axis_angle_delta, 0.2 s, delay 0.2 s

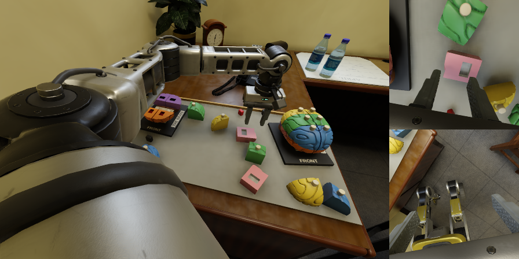R 300 -165 1103, 0 0 -100, 0 -100 0, 110. L 506 291 847, 0 0 -100, -72 69 0, 41. Base. Head 54 45. Camera 88 66 1231, 41 58 -71, 81 -58 0

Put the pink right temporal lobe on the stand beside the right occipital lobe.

right position: 0.0 0.0 0.0
left position: 0.2 -0.3 -0.8; rotation: -0.22 -0.31 -0.93 0.8
base: 0.0 0.0 0.0
